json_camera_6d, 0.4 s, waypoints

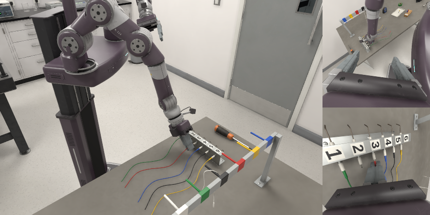R 125 172 1011, 44 88 18, 53 -9 -85, 4. L -51 -316 1091, 16 95 -27, -95 22 22, 94. Base. Camera 752, -1 -83 -56
{"right": {"position": [0.125, 0.172, 1.011], "rotation": [0.729, -0.464, 0.504, 0.526, -0.092, -0.846], "gripper": 0.004}, "left": {"position": [-0.051, -0.316, 1.091], "rotation": [-0.272, -0.221, -0.937, -0.950, 0.220, 0.224], "gripper": 0.094}, "base": [0.000, 0.000, 0.000]}

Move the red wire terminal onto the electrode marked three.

{"right": {"position": [0.131, 0.170, 1.015], "rotation": [0.724, -0.470, 0.505, 0.529, -0.093, -0.844], "gripper": 0.000}, "left": {"position": [-0.050, -0.316, 1.092], "rotation": [-0.271, -0.222, -0.936, -0.950, 0.219, 0.223], "gripper": 0.094}, "base": [0.000, 0.000, 0.000]}
